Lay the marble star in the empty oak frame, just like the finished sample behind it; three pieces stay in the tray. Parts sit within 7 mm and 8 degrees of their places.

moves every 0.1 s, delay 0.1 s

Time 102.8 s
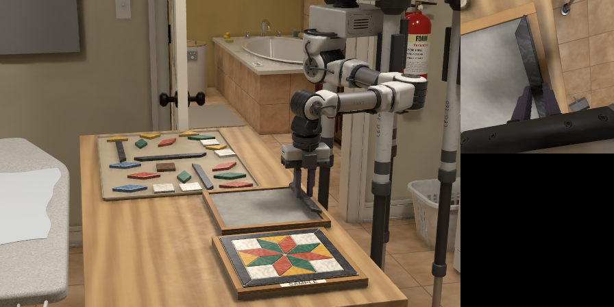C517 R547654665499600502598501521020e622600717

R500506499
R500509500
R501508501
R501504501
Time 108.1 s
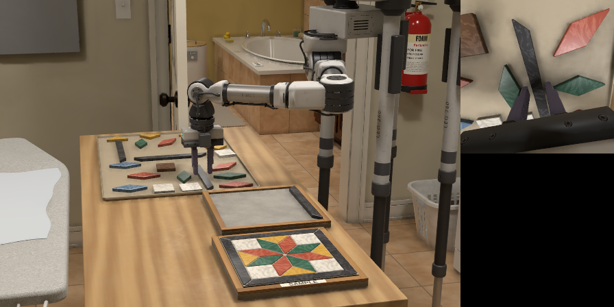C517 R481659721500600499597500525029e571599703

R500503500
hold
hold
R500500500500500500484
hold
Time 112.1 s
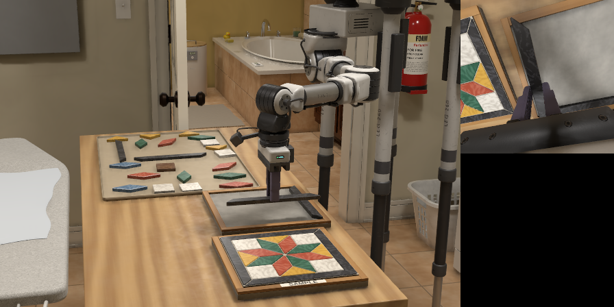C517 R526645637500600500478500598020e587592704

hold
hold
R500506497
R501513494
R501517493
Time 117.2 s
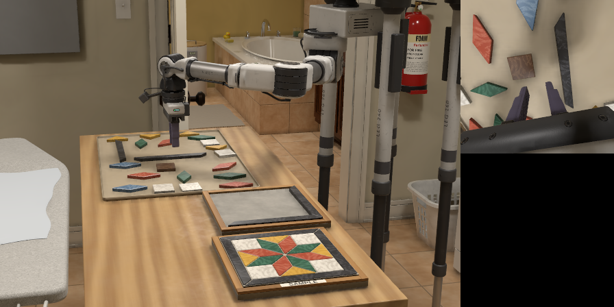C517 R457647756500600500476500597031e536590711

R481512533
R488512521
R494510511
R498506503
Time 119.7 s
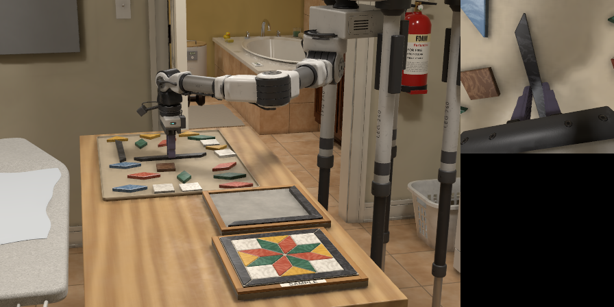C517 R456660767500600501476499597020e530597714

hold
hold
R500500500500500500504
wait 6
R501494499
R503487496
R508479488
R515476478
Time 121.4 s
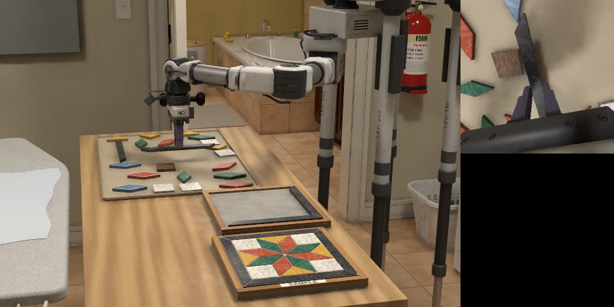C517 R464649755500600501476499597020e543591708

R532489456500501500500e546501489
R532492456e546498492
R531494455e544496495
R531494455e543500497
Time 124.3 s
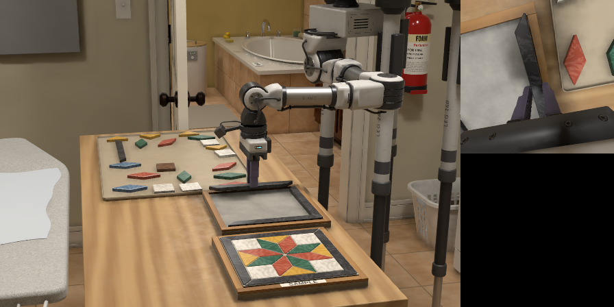C517 R515655685499600500478500598020e604599708

R502505502
hold
hold
hold
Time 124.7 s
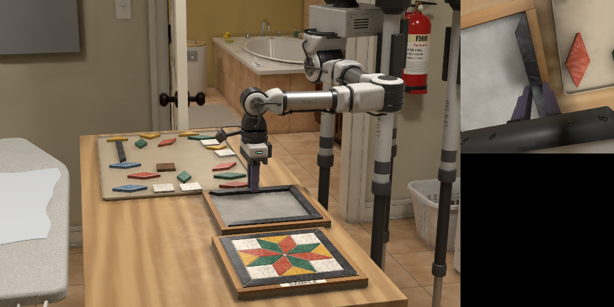C517 R516657685499600500478500598020e605599709

R500500501500500499510
R500500501500500499506
hold
hold
hold
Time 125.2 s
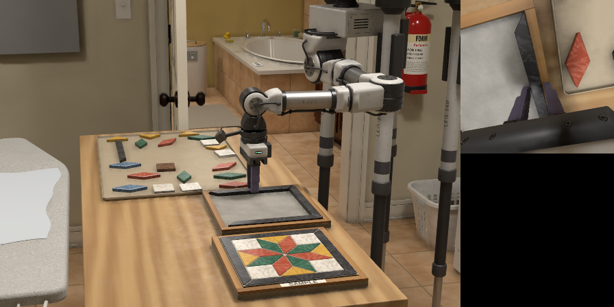C517 R516657686500600499478501598026e604599709

hold
R499497501
R496491503
R490485510500503500500
R482482518500508500500
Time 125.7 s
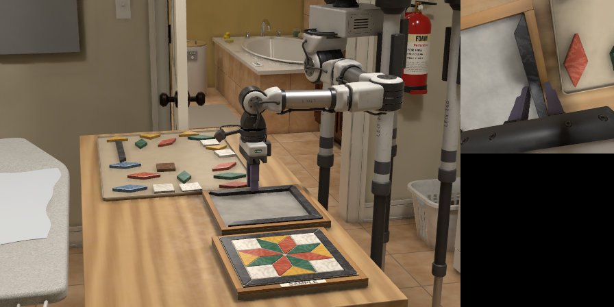C517 R515655686500600500478500598026e603597708

R473483527500513500505
R466485534500516500500
R461487538500517500500
R460490539501517500500
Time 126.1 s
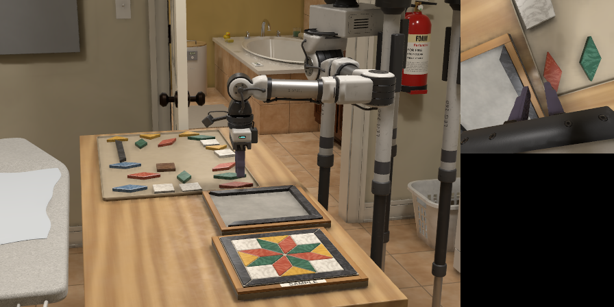C517 R506649696500600499494501600026e596595706

R460492540501517500500
R460493540500518500500
R459494541500518500500e454499498
R459496541500517500500
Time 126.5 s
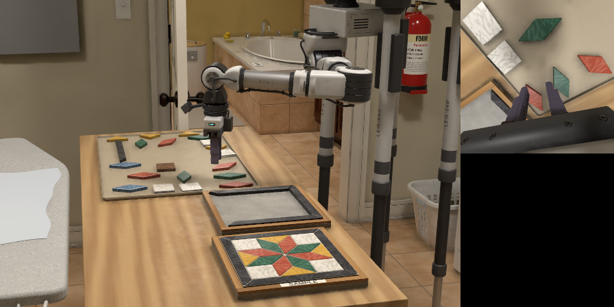C517 R487645714500600499521500598031e575592703

R459497541501517500500
R460496540500517501500
R460498540500518501500
R459499540500518500500
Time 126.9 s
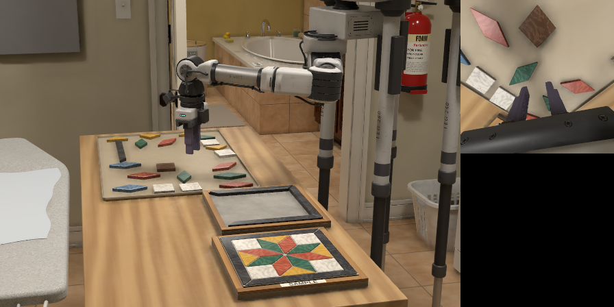C517 R471644731500600500544500590031e555591705

R459500540500517500500
R459500540500517500500
R460500540500517501500
R460501541501518500500
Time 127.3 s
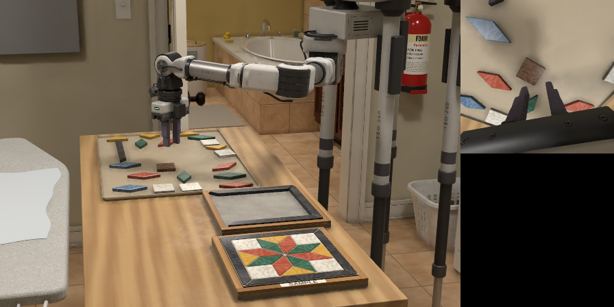C517 R454643747501600500565500576031e535590712

R460502540500518500500
R459503540500517500500
R459504540500517501500
R460505541500517501500
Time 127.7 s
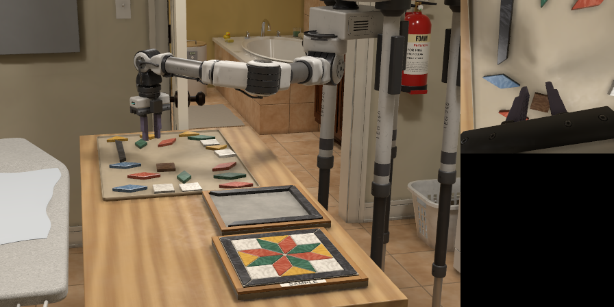C517 R440644761501600500580499560031e521590720

R460506540500518501500
R460507540500518500500
R463510537500516500500
R468513532500514501500
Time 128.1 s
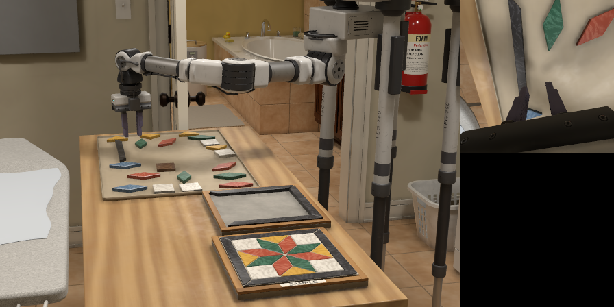C517 R424646778501600500592499539031e504592736

R476513522500511501500
R486511512500507501500
R494507505500504500500
hold
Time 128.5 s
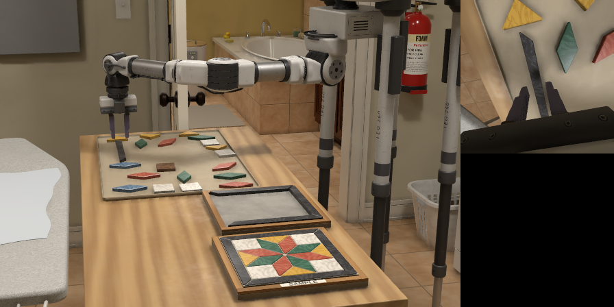C517 R413652788501600500597499523031e495594749

R500501500
hold
hold
hold
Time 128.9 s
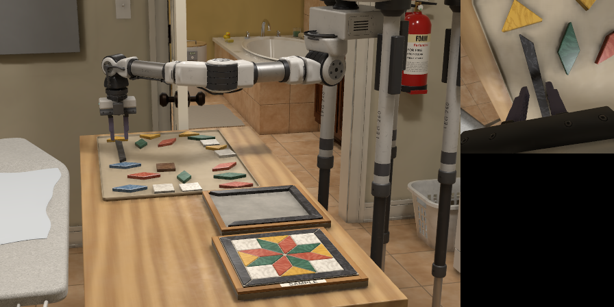C517 R413652788501600500597499522031e495595749

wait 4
R501501497
R502504494
R502507492
R502508492
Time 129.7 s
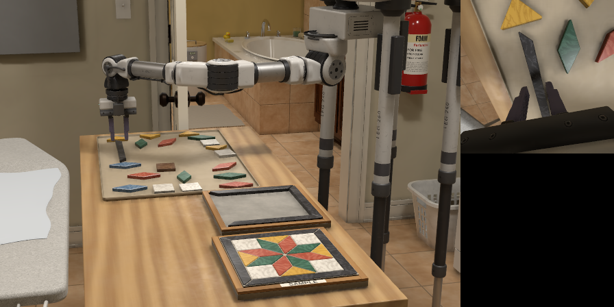C517 R414653786501600500597499522031e496595747

R503509492
R503510493
R502510496
R500509499
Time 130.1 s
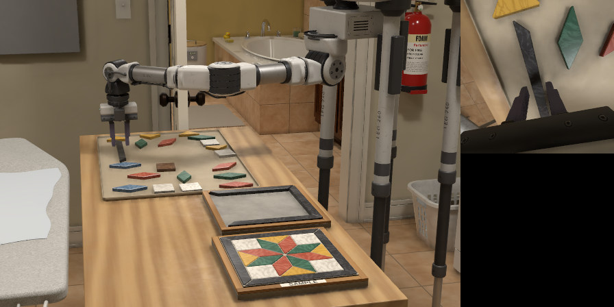C517 R415657784501600500597499522031e497597745

R500507500
R500505500
R500503500
hold
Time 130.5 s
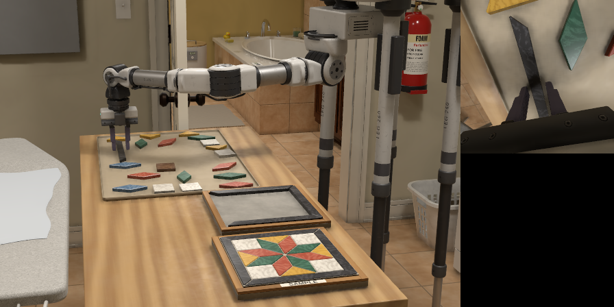C517 R415659783501600500597499522031e497598745

hold
R500500500500500501482
hold
hold
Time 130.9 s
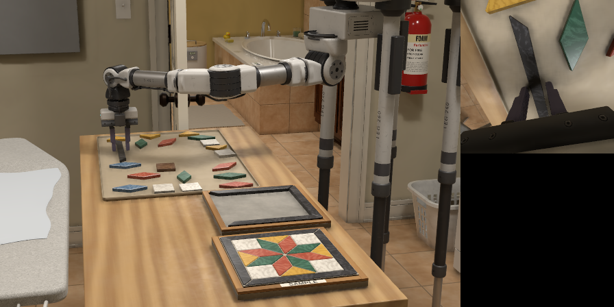C517 R415660784500600500597500522031e497598745

hold
hold
hold
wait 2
R501493498500500500504
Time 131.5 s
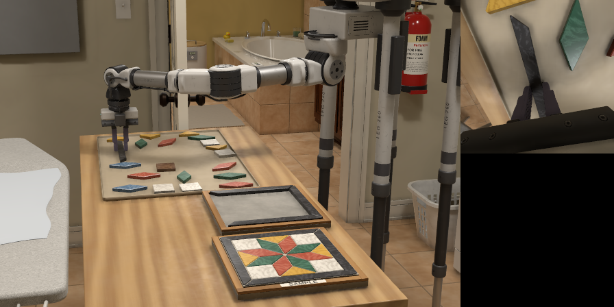C517 R415660783500600500597500522020e497598745

R503487494
R509481485
R516479476
R523479465
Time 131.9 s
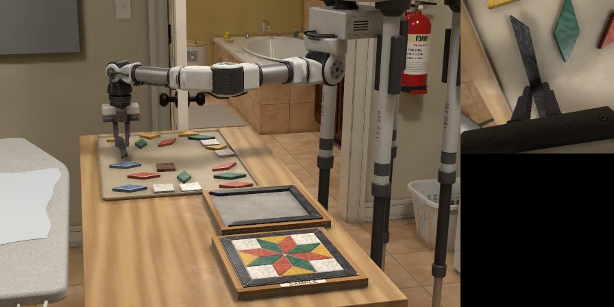C517 R418653778499600500597501522020e501595739

R528482459
R530486455
R530488454
R530490454
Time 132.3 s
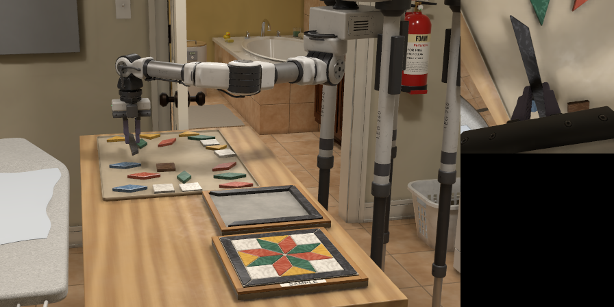C517 R428648763499600500597501522020e510592729

R531491454
R531493453
R531494453
R531495453e538501479
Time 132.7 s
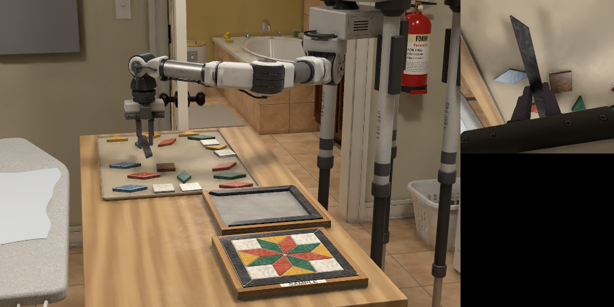C517 R442644742499600500597501522020e529590715

R531495453e536502482
R531496453
R531497454
R531497454
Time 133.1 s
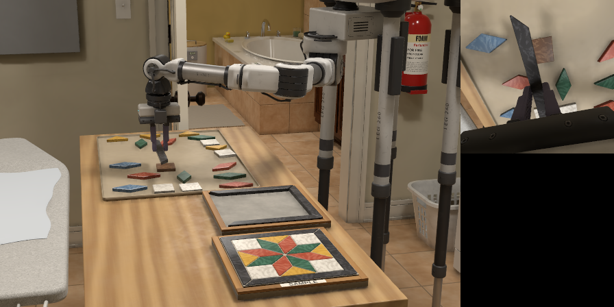C517 R455643723499600500597501522020e545590708

R531497453
R531498453
R531498453
R531499453
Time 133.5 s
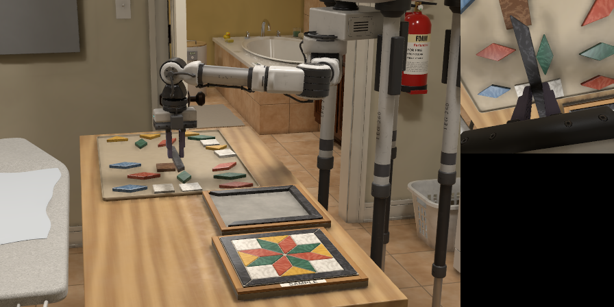C517 R467642704499600500597501522020e558590705

R531499453500500500500
R531500453
R531500453
R531501453
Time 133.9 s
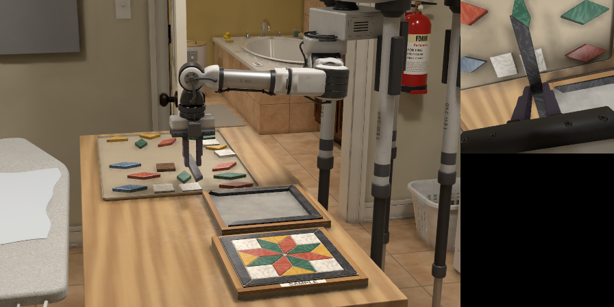C517 R480642685499600500598501522020e569590703

R531501453
R531502453
R530503454
R527504459
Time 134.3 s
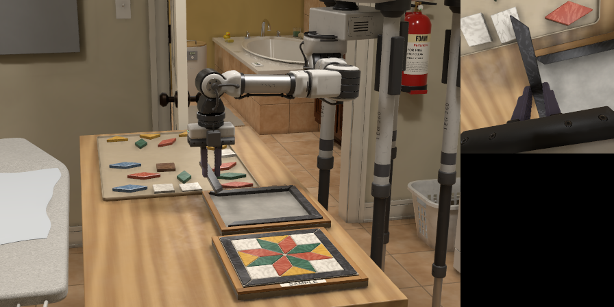C517 R492643666499600500598501522020e575591703

R523505466
R516505477
R509504487
R503502495
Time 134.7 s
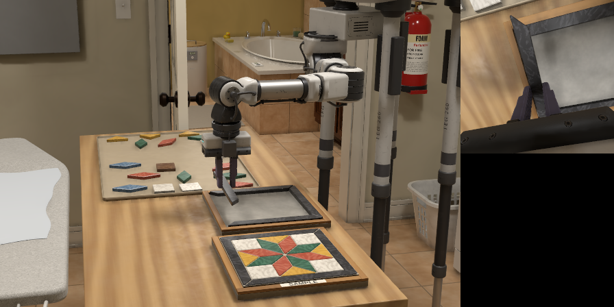C517 R499645655499600500597501522020e577592703

hold
hold
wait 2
R497506499
R494513499500501501500
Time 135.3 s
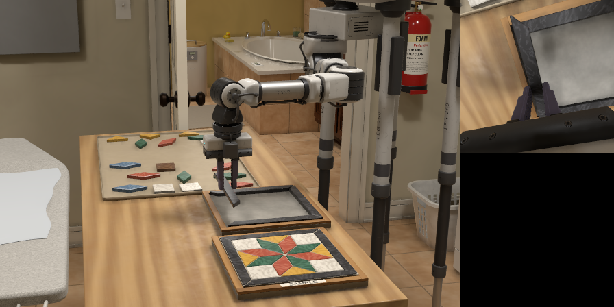C517 R499646655499600500597501522020e576592703

R492517499
R493516499
R495514499
R496513499
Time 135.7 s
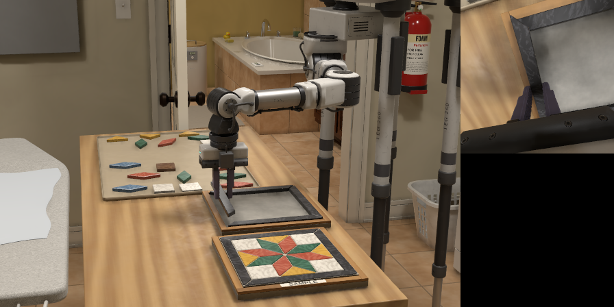C517 R496652654498600500598502521020e574596703

R498512499
R499511500
R500508500
R500505500
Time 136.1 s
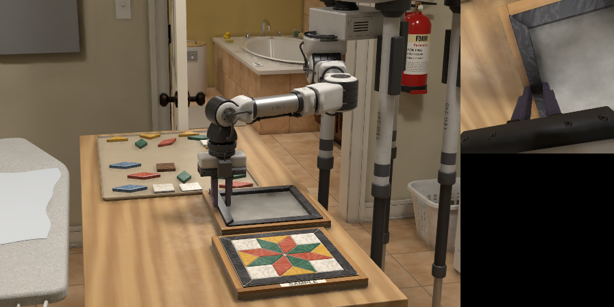C517 R496656654498600500598502522020e573598703

hold
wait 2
R500500500500500500510
R500501500500500500506
hold
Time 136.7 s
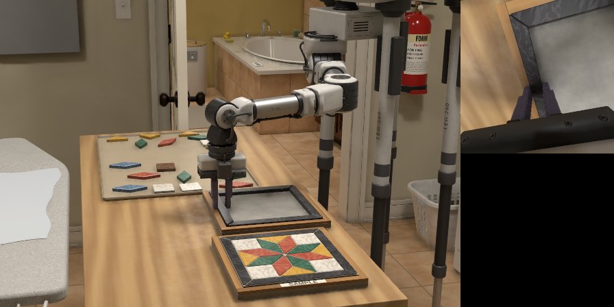C517 R496657654498600500598502522020e573598703

hold
hold
hold
R499498500
R498493501
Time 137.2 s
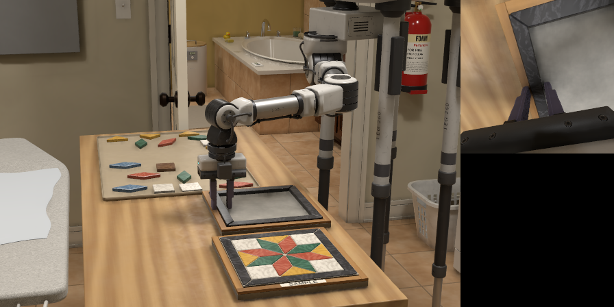C517 R496657654498600500598502521026e573598703

R496486503
R491479510
R483476518500500500536
R474477527
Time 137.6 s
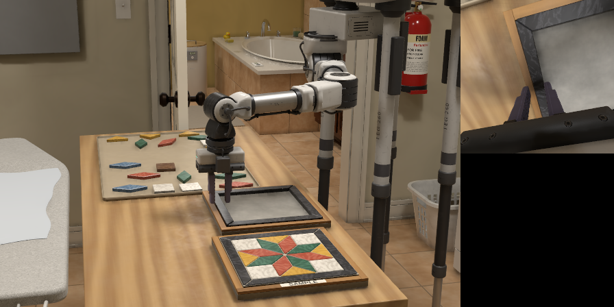C517 R494653655498600500598502522026e573596703

R467481534
R464486538
R462491540
R462496540
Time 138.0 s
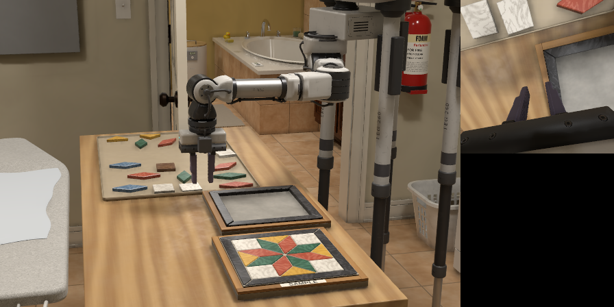C517 R482644668499600499598502521037e567591703

R462500541500501499500
R463504540
R463509539
R469515533
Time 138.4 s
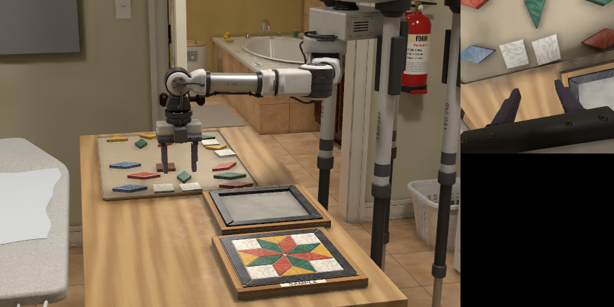C517 R467644685500600499598500521062e556590705

R476518526
R486516515
R493512506
R498507501
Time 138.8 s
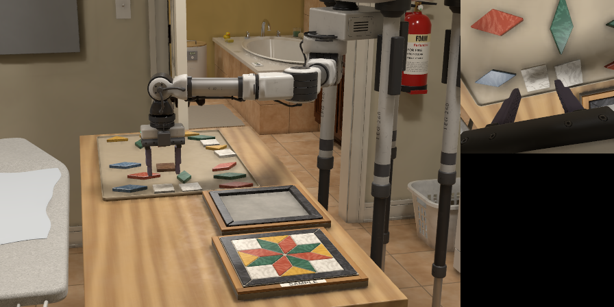C517 R456651696500600500598500521062e547594707

hold
hold
hold
R501505500
R501511500501501500500
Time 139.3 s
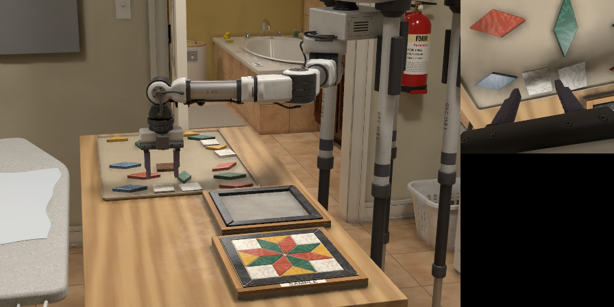C517 R456652696500600500598501521062e547594707

R500515500
R500515499
R500512500
R500509500
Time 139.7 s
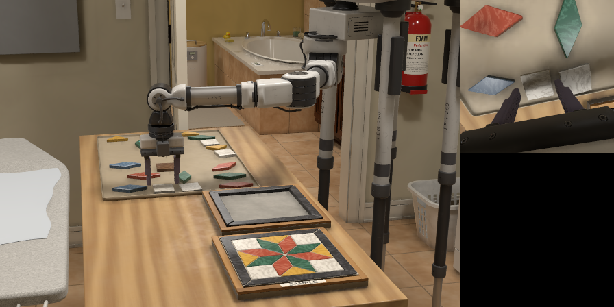C517 R456658696500600500598500520062e547597707

R500505500
hold
hold
R500500500500500500484
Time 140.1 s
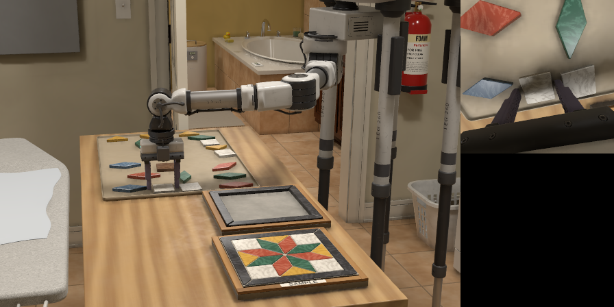C517 R456660696500600500598500520062e547598707

hold
hold
hold
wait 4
R501493499
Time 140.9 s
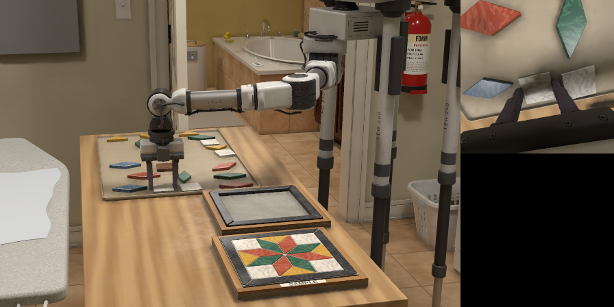C517 R456660696500600500598500520053e547598707

R503486497
R509478491
R515475484
R523475474
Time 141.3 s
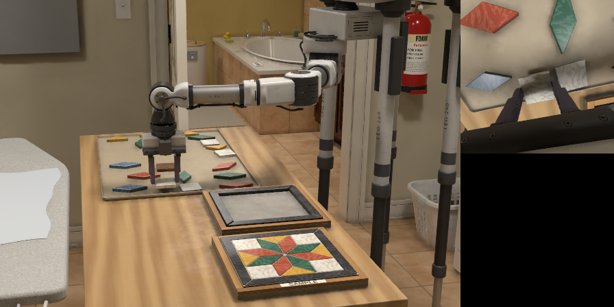C517 R459652692499600500598500520053e550594706

R530479468
R535484464
R536488462
R536492461500499500500
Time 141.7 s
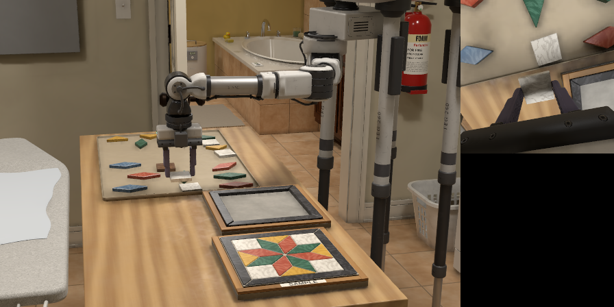C517 R471646681499600501598501520053e557591705

R536495461
R537498461
R537500462
R537502462
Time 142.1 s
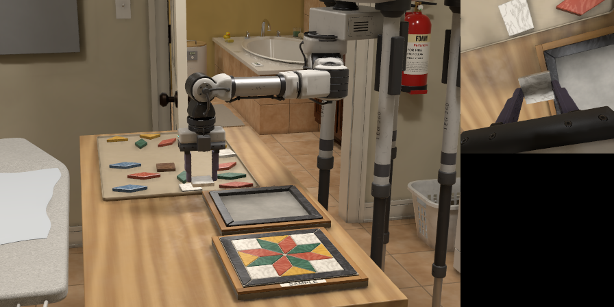C517 R487644663499600501598501521053e569590703

R536504461
R536507461
R535510463
R530513468
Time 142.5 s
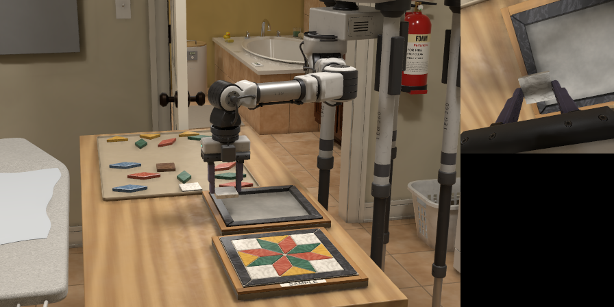C517 R502647647499600501598501521053e574592703

R524515475
R515514484
R507511492
R502506498
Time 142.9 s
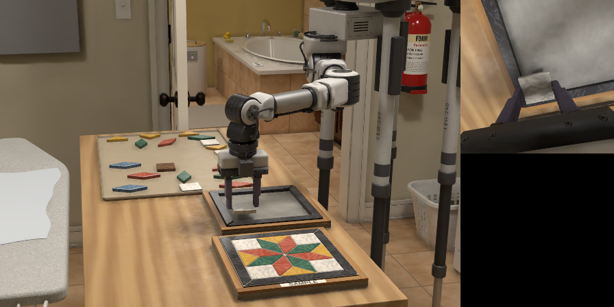C517 R509652640499600501598501521053e574595703

hold
hold
hold
R500502500501499500500
R500504500
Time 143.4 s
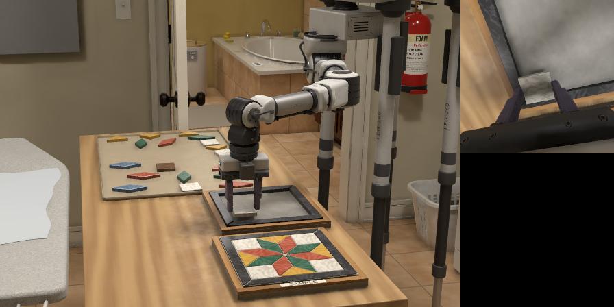C517 R509653640499600500598501521053e574595703

R500507500501499500500
R499507500
R499505500
R499503499
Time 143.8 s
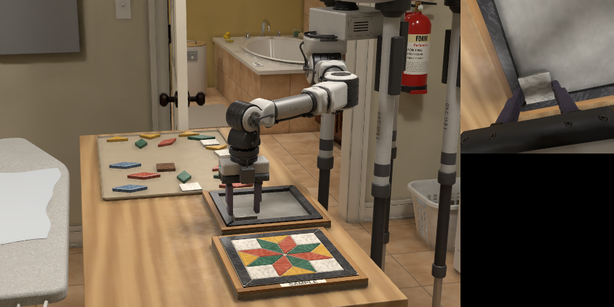C517 R509656640499600502598501522053e573596703

hold
hold
hold
R499500500500500500510
R500500500500500500507
